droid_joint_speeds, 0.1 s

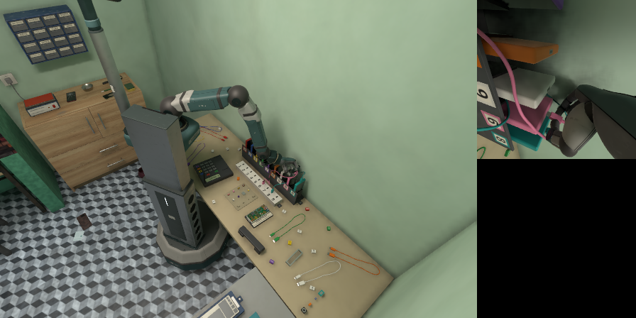R joints 76 66 96 -47 -66, 198 -652 177, -38 -73 -56, 87 -49 4, 0, tips 18 36 105, 19 57 106, 7 45 63. Torso joints 806. Base. Camera -754 -691 1249, 64 26 -73, 39 -92 1

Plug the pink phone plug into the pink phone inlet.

[0.01, 0.01, 0.00, -0.01, 0.00, 1.00, 0.000, 0.000, 0.000, 0.000, 0.000, 0.000, 0.000, 0.000, 0.000, 0.000, 0.000, 0.000, 0.00]
